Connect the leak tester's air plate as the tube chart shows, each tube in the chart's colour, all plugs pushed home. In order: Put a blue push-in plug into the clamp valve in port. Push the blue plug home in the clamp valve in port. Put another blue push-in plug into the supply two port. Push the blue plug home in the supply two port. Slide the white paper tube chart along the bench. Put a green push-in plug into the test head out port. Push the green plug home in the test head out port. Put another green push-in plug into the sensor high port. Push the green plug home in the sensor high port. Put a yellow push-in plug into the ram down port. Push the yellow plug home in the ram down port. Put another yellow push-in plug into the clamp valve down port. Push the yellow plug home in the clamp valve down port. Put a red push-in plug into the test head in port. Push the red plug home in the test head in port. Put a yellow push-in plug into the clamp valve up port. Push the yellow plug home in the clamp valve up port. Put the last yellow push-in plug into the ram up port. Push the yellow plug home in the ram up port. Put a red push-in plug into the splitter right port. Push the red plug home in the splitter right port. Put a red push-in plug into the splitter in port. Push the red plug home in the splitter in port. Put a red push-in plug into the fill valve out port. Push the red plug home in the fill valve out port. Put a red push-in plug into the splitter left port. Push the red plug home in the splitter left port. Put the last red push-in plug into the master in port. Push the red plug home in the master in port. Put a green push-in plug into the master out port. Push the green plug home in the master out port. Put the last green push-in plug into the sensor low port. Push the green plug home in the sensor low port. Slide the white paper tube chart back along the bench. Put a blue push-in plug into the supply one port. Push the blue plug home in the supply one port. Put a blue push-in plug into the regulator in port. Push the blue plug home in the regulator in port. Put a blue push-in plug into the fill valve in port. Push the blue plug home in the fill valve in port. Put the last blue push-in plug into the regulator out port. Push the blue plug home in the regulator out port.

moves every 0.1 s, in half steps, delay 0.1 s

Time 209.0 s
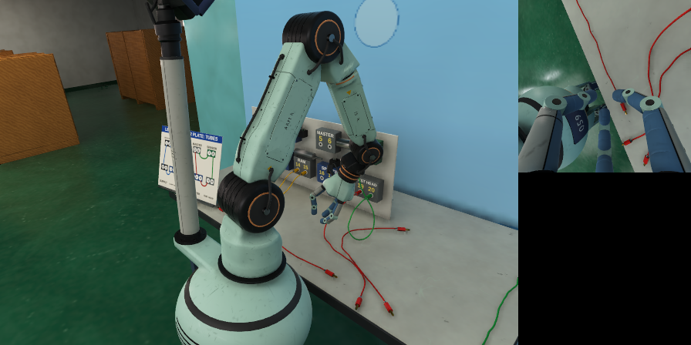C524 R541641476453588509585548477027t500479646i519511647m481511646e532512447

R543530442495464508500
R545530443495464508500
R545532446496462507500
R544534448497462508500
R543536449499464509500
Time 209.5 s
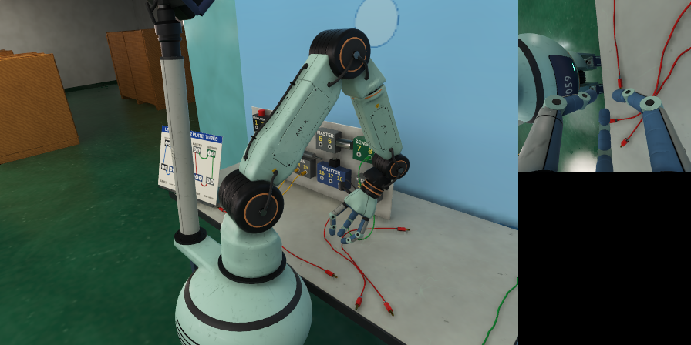C524 R551648461446584492584554501027t500479646i519511647m481511646e546521448

R543538449499464509500
R542538454499462509500
R540538457498462511500
R536540459498464511500
R533542464498466511500
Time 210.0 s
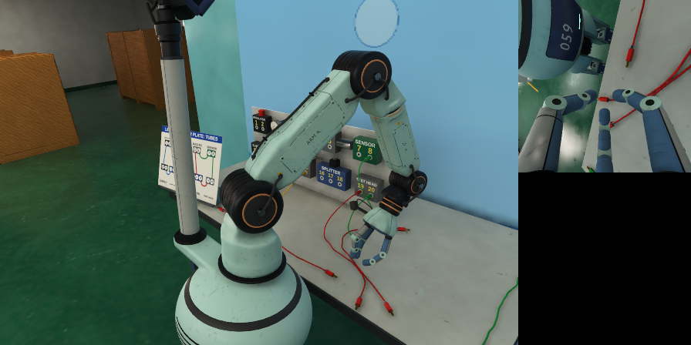C524 R562658448445579472573561529027t500479646i519511647m481511646e559533450

R523536472498470511500
R513528480496474509500
R505520489497482508500
R501514496497488505500
R498506499498494503500
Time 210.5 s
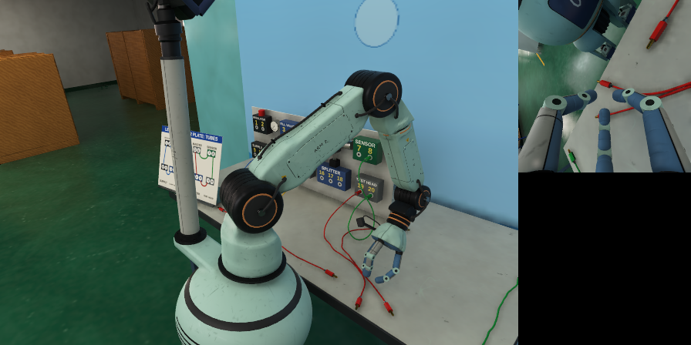C524 R569667439447572455555570546027t500479646i519511647m481511646e566544453

hold
R500500500
hold
R498502499
R485518490
R473534480500502500500
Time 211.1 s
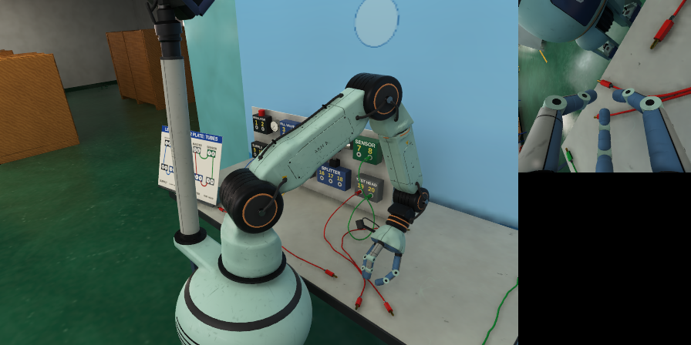C524 R568668438447571453553571547027t500479646i519511647m481511646e566546454

R464544474
R464544474501502498500
R471536479
R479526484
R489514491
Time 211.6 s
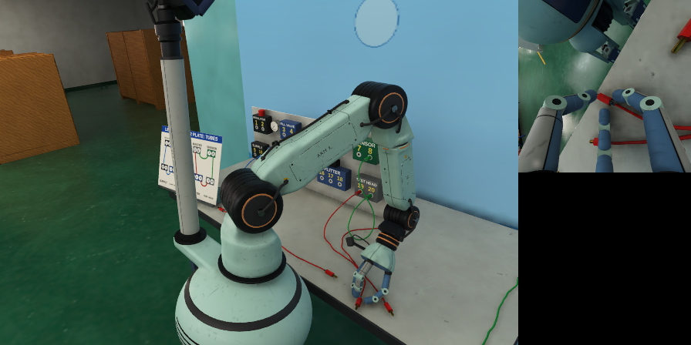C524 R560678432446571454554571546027t500479646i519511647m481511646e569551453

hold
Rm499503501
hold
Rt500508501i490496501m510496501
Rt500510500i481491492m518492493
Rt500508500i484493493m516493493
